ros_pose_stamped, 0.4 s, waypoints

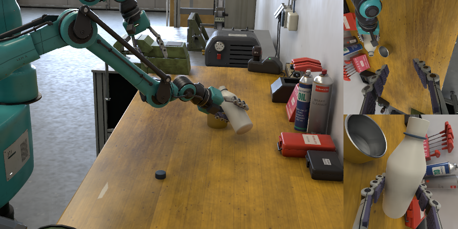R 780 327 86, 69 54 -48, 65 -17 74, 64. L 483 340 271, 43 15 -89, -88 -14 -45, 62. Camera 744 -1310 693, -11 93 -36, 99 12 1
right_pose: {position: {x: 0.7797, y: 0.3266, z: 0.0856}, orientation: {x: 0.579, y: 0.637, z: 0.501, w: 0.088}}
right_gripper: {position: 0.0636}
left_pose: {position: {x: 0.4834, y: 0.3402, z: 0.2710}, orientation: {x: -0.745, y: 0.624, z: -0.120, w: 0.203}}
left_gripper: {position: 0.0617}

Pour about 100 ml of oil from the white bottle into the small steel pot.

right_pose: {position: {x: 0.7867, y: 0.3175, z: 0.0778}, orientation: {x: 0.541, y: 0.668, z: 0.479, w: 0.178}}
right_gripper: {position: 0.0500}
left_pose: {position: {x: 0.4832, y: 0.3402, z: 0.2711}, orientation: {x: -0.745, y: 0.624, z: -0.120, w: 0.204}}
